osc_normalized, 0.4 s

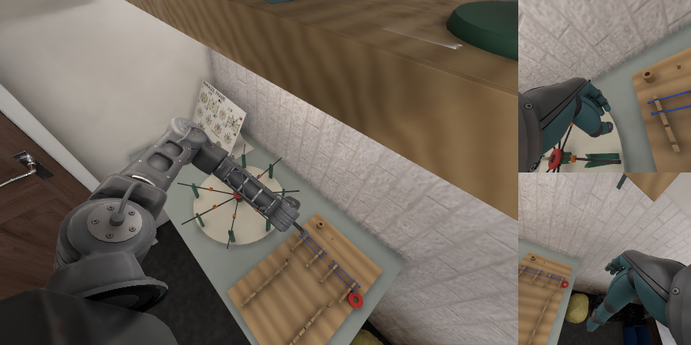R 362 -49 1300, 0 0 -100, 100 0 0, 96, tips 15 -12 123, 21 106 124, 4 106 125, -13 107 122. L 447 379 885, -9 11 -99, -80 -60 1, 21, tips 15 -29 124, 24 -65 126, 7 -64 125, -10 -40 66. Base. Camera 190 70 1641, 25 58 -78, 92 -40 0

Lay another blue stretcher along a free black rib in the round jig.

[0.000, 0.000, 0.000, 0.000, 0.000, 0.000, -1.00, 0.000, 0.000, 0.000, 0.000, 0.000, 0.000, 0.000, 0.000, 0.000, 0.000, 0.000, 0.000, 0.214, -0.551, -0.213, -0.125, -0.078, -0.339, 0.57, 0.000, 0.000, 0.000, 0.000, 0.000, 0.000, 0.000, 0.000, 0.000, 0.000, 0.000, 0.000, 0.000, 0.000, 0.000]
